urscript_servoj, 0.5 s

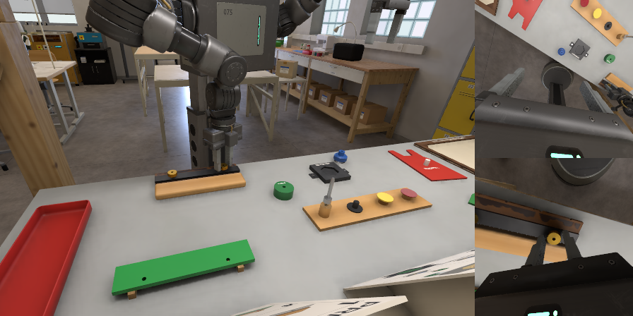R joints 94 36 -121 125 -64 -13 -14, 399 -252 42, 0 0 -100, -16 99 0, 34. L joints 130 18 -114 86 -84 38 152, 546 185 385, 0 0 -100, 0 -100 0, 110. Torso joints 801. Camera 930 -590 414, -70 52 -49, 58 81 3
servoj([1.6321, 0.6315, -2.1051, 2.1813, -1.1248, -0.2351, -0.2505]) # right
rq_move(175) # right
servoj([2.2717, 0.3090, -1.9845, 1.5011, -1.4627, 0.6712, 2.6573]) # left
rq_move(0) # left
set_torso([0.801])

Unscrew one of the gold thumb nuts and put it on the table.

servoj([1.6255, 0.6398, -2.0780, 2.1874, -1.1484, -0.2304, 0.9124]) # right
servoj([2.2783, 0.3056, -1.9897, 1.4946, -1.4643, 0.6793, 2.6514]) # left
set_torso([0.798])
